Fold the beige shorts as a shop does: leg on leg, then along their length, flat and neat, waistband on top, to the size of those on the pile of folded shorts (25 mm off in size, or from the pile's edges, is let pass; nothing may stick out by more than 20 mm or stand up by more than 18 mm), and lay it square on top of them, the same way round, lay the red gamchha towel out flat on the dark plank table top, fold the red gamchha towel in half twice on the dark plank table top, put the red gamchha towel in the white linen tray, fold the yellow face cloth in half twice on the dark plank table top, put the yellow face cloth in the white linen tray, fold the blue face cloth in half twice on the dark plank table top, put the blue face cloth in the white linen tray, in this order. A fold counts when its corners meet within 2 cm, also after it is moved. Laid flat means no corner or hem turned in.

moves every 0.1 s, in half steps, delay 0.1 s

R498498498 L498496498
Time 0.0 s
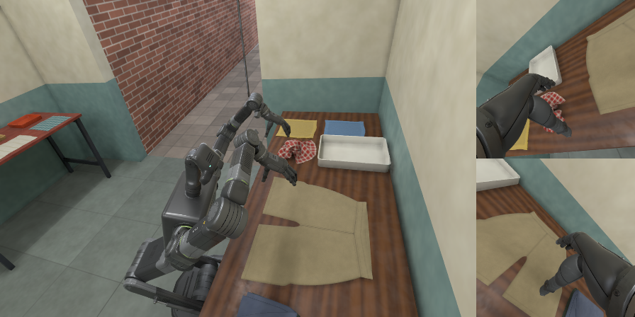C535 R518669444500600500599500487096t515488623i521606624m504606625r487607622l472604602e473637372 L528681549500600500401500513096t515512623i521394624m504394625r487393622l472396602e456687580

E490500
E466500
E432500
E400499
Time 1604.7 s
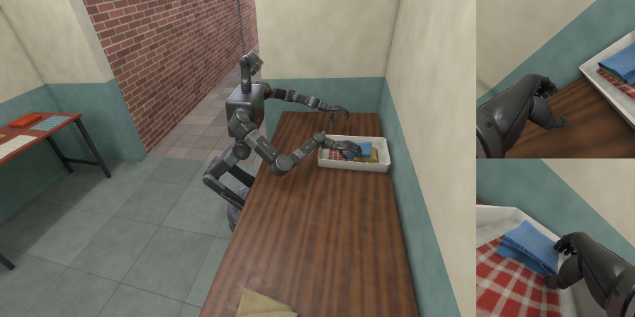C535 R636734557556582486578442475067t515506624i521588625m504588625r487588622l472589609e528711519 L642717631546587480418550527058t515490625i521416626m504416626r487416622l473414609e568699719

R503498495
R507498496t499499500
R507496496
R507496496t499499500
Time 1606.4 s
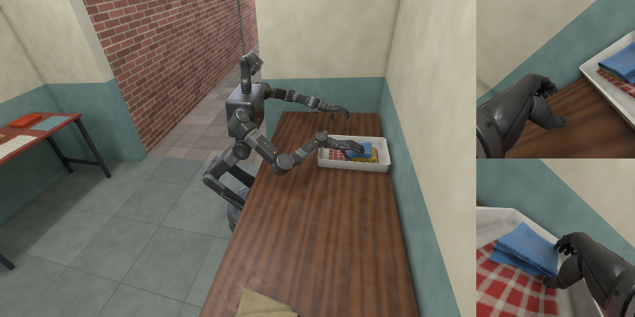C535 R639732556556582486578442475068t515505624i521588625m504588625r487588622l472589609e530709519 L642717630546587480418550527058t515490625i521416626m504416626r487416622l473414609e568699719

R504490499
R504490499
R504490501
R505490503
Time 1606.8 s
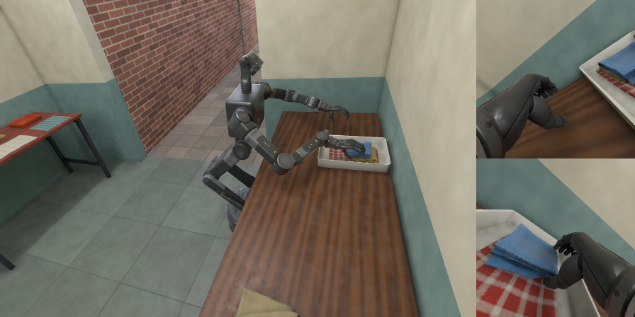C535 R640731555556582486578442475068t515505624i521588625m504588625r487588622l472589609e530708519 L642717630546587480418550527058t515490625i521416626m504416626r487416622l473414609e568699719

R505490503
hold
R501494502
hold
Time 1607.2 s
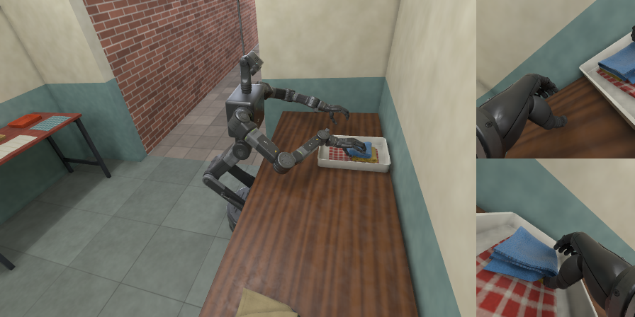C535 R641729556556582486578442475068t515505624i521588625m504588625r487588622l472589609e532708520 L642717630546587480418550527058t515490625i521416626m504416626r487416622l473414609e568699719

hold
hold
R498500501
R499500503
R498502507
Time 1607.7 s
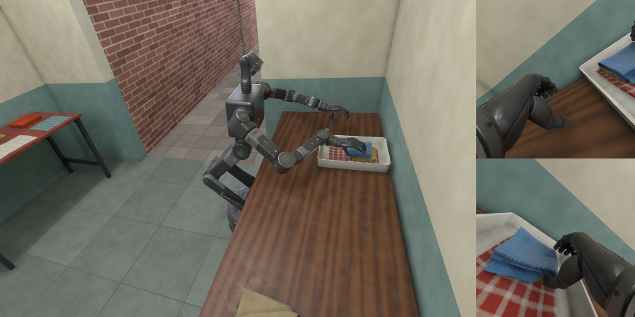C535 R641729556556582486578442475068t515505624i521588625m504588625r487588622l472589609e532707520 L642717630546587480418550527058t515490625i521416626m504416626r487416622l473414609e568699719

R499500511
R499502511502502499500
R499500511
R499500511
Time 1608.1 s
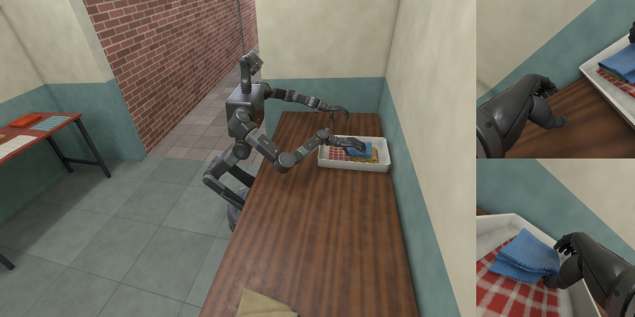C535 R641730558556582486578442475068t515505624i521588625m504588625r487588622l472589609e532708521 L642717630546587480418550527058t515490625i521416626m504416626r487416622l473414609e568699719

R499498511
R499500511
R499500511
R499498511
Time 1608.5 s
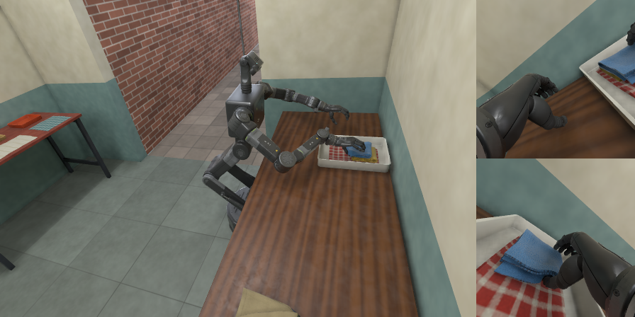C535 R642730561556582486578442474068t515505624i521588625m504588625r487588622l472589609e533709523 L642717631546587480418550527058t515490625i521416626m504416626r487416622l473414609e568699719

R499498511
R501498510e508494506
R501498510
R501498510
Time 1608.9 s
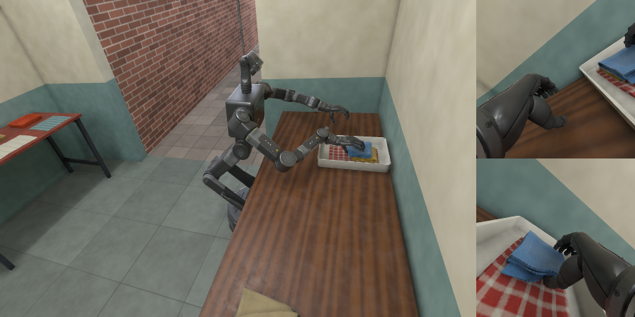C535 R642730563556582486578442474068t514505624i521588625m504588625r487588622l472589609e534709525 L642717631546587480418550527058t515490625i521416626m504416626r487416622l473414609e568699719

R499500511
R499498511
R499498511
R500498513
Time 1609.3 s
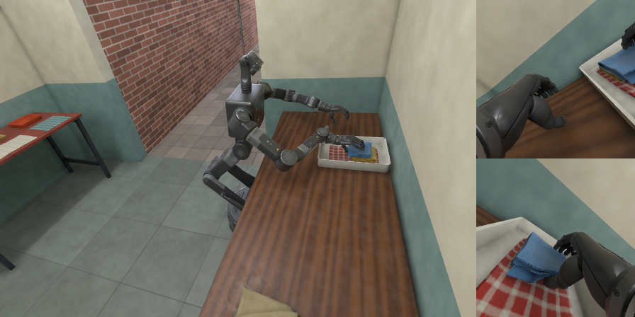C535 R642731565556582486578442474068t514505624i521588625m504588625r487588622l472589609e535709526 L642717631546587480418550527058t515490625i521416626m504416626r487416622l473414609e568699719

R499498511
R501498508
R499498504
hold
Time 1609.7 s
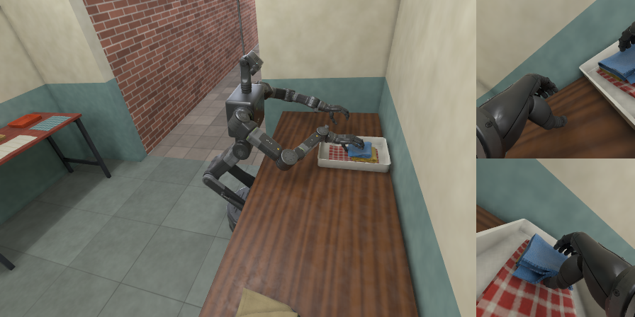C535 R643731567556582486578442474068t514505624i521588625m504588625r487588622l472589609e536709528 L642717631546587480418550527058t515490625i521416626m504416626r487416622l473414609e568699719

R498496501
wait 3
R498498501
R499498504
R501498508
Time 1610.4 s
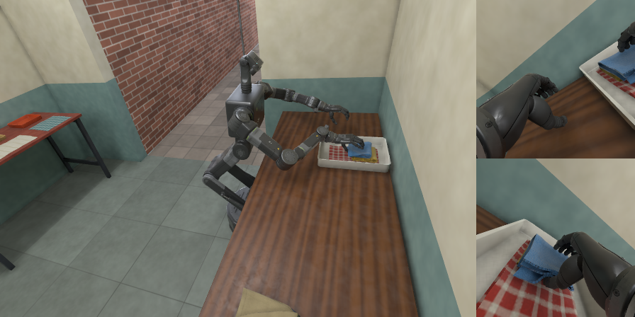C535 R643730568556582486578442474068t514505624i521588625m504588625r487588622l472589609e536709528 L642717630546587480418550527058t515490625i521416626m504416626r487416622l473414609e568699719

R499496511498500501500
R499496511t501500500
R499496511
R499498511
